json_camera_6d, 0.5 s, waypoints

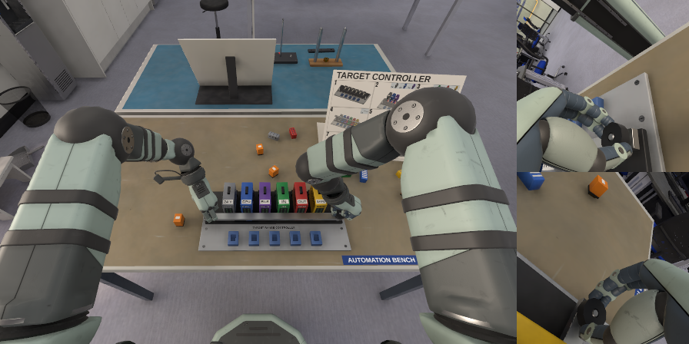R 243 122 685, -5 60 80, 99 15 -5, 22, tips 9 21 104, 20 55 105, 8 56 105, -8 36 47. L -148 121 686, 7 60 80, -54 -65 53, 21, tips 18 -24 104, 18 -59 105, 5 -57 105, -9 -37 46. Base. Head 0 53. Camera 1493, 0 -60 -80
{"right": {"position": [0.243, 0.122, 0.685], "rotation": [0.154, -0.784, 0.601, 0.987, 0.152, -0.055], "gripper": 0.022, "thumb": [0.009, 0.021, 0.104], "index": [0.020, 0.055, 0.105], "middle": [0.008, 0.056, 0.105], "ring": [-0.008, 0.036, 0.047]}, "left": {"position": [-0.148, 0.121, 0.686], "rotation": [-0.838, 0.471, -0.276, -0.541, -0.651, 0.532], "gripper": 0.021, "thumb": [0.018, -0.024, 0.104], "index": [0.018, -0.059, 0.105], "middle": [0.005, -0.057, 0.105], "ring": [-0.009, -0.037, 0.046]}, "base": [0.000, 0.000, 0.000], "head": [-0.002, 0.918]}

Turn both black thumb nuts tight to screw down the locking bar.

{"right": {"position": [0.241, 0.123, 0.683], "rotation": [0.319, -0.743, 0.588, 0.946, 0.287, -0.150], "gripper": 0.007, "thumb": [0.023, 0.057, 0.087], "index": [0.017, 0.036, 0.098], "middle": [0.005, 0.039, 0.097], "ring": [-0.008, 0.036, 0.047]}, "left": {"position": [-0.149, 0.124, 0.683], "rotation": [-0.955, 0.268, -0.125, -0.289, -0.753, 0.591], "gripper": 0.006, "thumb": [0.012, -0.056, 0.088], "index": [0.018, -0.041, 0.099], "middle": [0.004, -0.041, 0.097], "ring": [-0.009, -0.037, 0.046]}, "base": [0.000, 0.000, 0.000], "head": [-0.002, 0.917]}
